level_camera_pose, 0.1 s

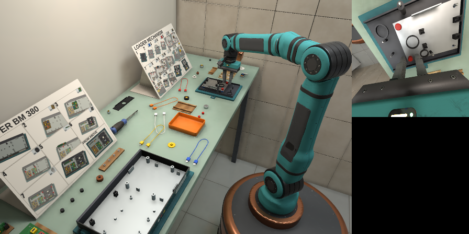R 285 721 1322, 0 100 0, -85 0 52, 24. Base. Camera 1613, 0 59 81, 100 0 0
R571680581500600500415500552024 B500500500

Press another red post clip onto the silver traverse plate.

R571676576
